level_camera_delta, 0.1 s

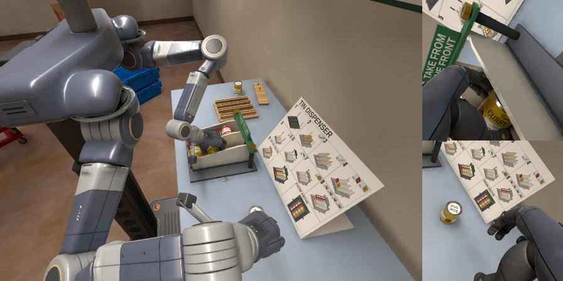R 61 479 169, -1 100 0, 76 1 65, 58, tips 15 10 124, 23 83 125, 7 83 125, -10 40 66, -21 40 60. L -26 642 609, -4 92 38, -98 3 -18, 47, tips 15 -16 124, 24 -78 125, 6 -78 126, -11 -43 56, -22 -42 51. Base. Camera 720, -4 69 72, 100 5 0

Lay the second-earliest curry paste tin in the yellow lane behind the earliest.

R500500500500500500501t500500500i500500500m500499500r500500500l500500500 L500507500500500500485t502477496i499512498m500511498r500500500l500500500 B500500500
